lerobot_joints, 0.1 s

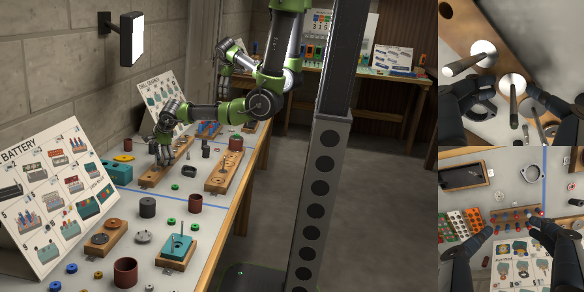R joints 24 -9 119 -37 -92 -119, 364 -420 209, 0 0 -100, 5 100 0, 60, tips 0 -39 145, 12 38 147, -12 38 147. L joints -11 -3 82 28 -47 135, 477 107 29, 0 0 -100, 73 -68 0, 44, tips 0 31 130, 12 -30 131, -12 -30 131. Torso joints 836. Base. Camera -20 1389 648, 20 -91 -36, -97 -24 8
{"right_j1.pos": 24.4, "right_j2.pos": -9.2, "right_j3.pos": 119.1, "right_j4.pos": -36.5, "right_j5.pos": -91.9, "right_j6.pos": -118.7, "right_grip.pos": 48, "right_thumb_x.pos": 0.0, "right_thumb_y.pos": -39.3, "right_thumb_z.pos": 145.4, "right_index_x.pos": 11.5, "right_index_y.pos": 38.0, "right_index_z.pos": 146.8, "right_middle_x.pos": -11.5, "right_middle_y.pos": 38.0, "right_middle_z.pos": 146.8, "left_j1.pos": -10.8, "left_j2.pos": -2.7, "left_j3.pos": 82.2, "left_j4.pos": 27.6, "left_j5.pos": -47.5, "left_j6.pos": 135.0, "left_grip.pos": 35, "left_thumb_x.pos": 0.0, "left_thumb_y.pos": 31.1, "left_thumb_z.pos": 130.4, "left_index_x.pos": 11.5, "left_index_y.pos": -30.1, "left_index_z.pos": 131.3, "left_middle_x.pos": -11.5, "left_middle_y.pos": -30.1, "left_middle_z.pos": 131.4, "t1.pos": 836.4, "forward.pos": 0.0, "left.pos": 0.0, "turn_left.pos": 0.0}

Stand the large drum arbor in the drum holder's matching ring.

{"right_j1.pos": 24.3, "right_j2.pos": -9.2, "right_j3.pos": 119.1, "right_j4.pos": -36.5, "right_j5.pos": -92.0, "right_j6.pos": -118.7, "right_grip.pos": 48, "right_thumb_x.pos": 0.0, "right_thumb_y.pos": -38.6, "right_thumb_z.pos": 145.8, "right_index_x.pos": 11.5, "right_index_y.pos": 38.4, "right_index_z.pos": 146.8, "right_middle_x.pos": -11.5, "right_middle_y.pos": 38.4, "right_middle_z.pos": 146.8, "left_j1.pos": -10.8, "left_j2.pos": -2.5, "left_j3.pos": 81.3, "left_j4.pos": 28.0, "left_j5.pos": -46.7, "left_j6.pos": 134.4, "left_grip.pos": 29, "left_thumb_x.pos": 0.0, "left_thumb_y.pos": 27.1, "left_thumb_z.pos": 129.4, "left_index_x.pos": 11.5, "left_index_y.pos": -24.1, "left_index_z.pos": 130.3, "left_middle_x.pos": -11.5, "left_middle_y.pos": -25.1, "left_middle_z.pos": 130.4, "t1.pos": 836.4, "forward.pos": 0.1, "left.pos": -0.1, "turn_left.pos": 0.0}
